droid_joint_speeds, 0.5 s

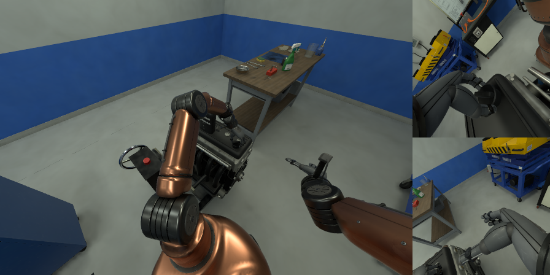R joints -48 15 -20 141 47 -31 48, 439 -2 1186, 53 72 -45, 63 -69 -35, 81, tips 13 -10 103, 18 89 104, 3 90 105, -11 90 102. L joints 32 52 12 75 11 55 -111, 523 290 967, 1 0 -100, -20 98 -1, 44, tips 12 -11 105, 21 -68 106, 5 -68 106, -9 -36 47. Torso joints 218. Camera 36 55 1605, 46 46 -76, 71 -71 0

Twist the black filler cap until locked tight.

[0.00, 0.00, 0.00, 0.00, -0.01, 0.00, 0.00, 0.00, 0.000, 0.000, 0.000, 0.000, 0.000, 0.000, 0.000, 0.000, 0.000, 0.000, 0.000, 0.000, 0.00, 0.00, 0.00, 0.00, 0.00, 0.00, 0.00, 0.17, 0.002, 0.019, 0.000, -0.002, -0.024, 0.000, 0.000, -0.025, -0.002, 0.002, 0.004, 0.013, 0.000]
